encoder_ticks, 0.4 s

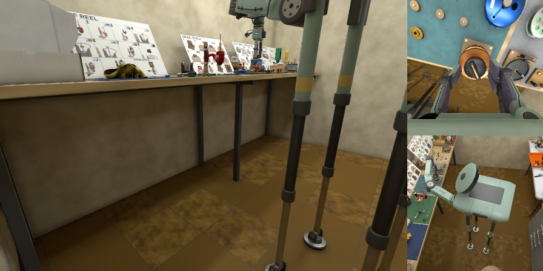R joints 2 106 90 66 76 96 -96, 729 -371 900, 0 0 -100, 44 -90 0, 57. Torso joints 585. Base. Camera -223 732 802, 78 -55 -30, -58 -81 -2
2074,3250,3076,2805,2909,3141,960,57,585,0,0,2048

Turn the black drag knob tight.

2071,3264,3096,2809,2889,3125,641,57,585,0,0,2048
